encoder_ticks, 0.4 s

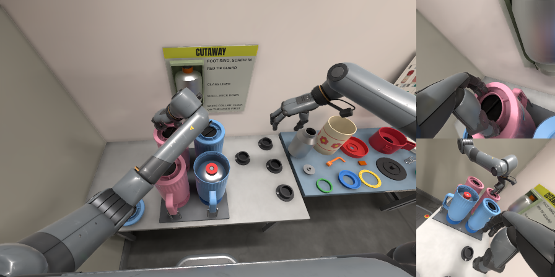R joints 33 74 -34 97 111 -69 -60, 543 -313 378, 0 0 -100, 20 98 0, 60, tips 17 8 124, 27 85 125, 6 85 125, -13 40 67. L joints 32 8 -35 82 -13 -108 93, 601 126 323, 0 0 -100, -50 -87 0, 73, tips 16 -1 124, 28 -90 125, 6 -92 125, -13 -40 67. Torso joints 802. Base. Camera 125 -5 869, 61 -3 -79, -5 -100 0
2422,2894,1665,3148,3308,1265,1361,60,17,8,124,27,85,125,6,85,125,-13,40,67,2414,2134,1653,2985,1902,819,3108,73,16,-1,124,28,-90,125,6,-92,125,-13,-40,67,802,0,0,2048

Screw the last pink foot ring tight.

2427,2889,1662,3141,3304,1262,1361,60,17,8,124,27,85,125,6,85,125,-13,40,67,2333,2292,1616,3158,2040,1061,2779,72,17,-3,124,27,-91,125,6,-92,125,-13,-40,66,802,0,0,2048
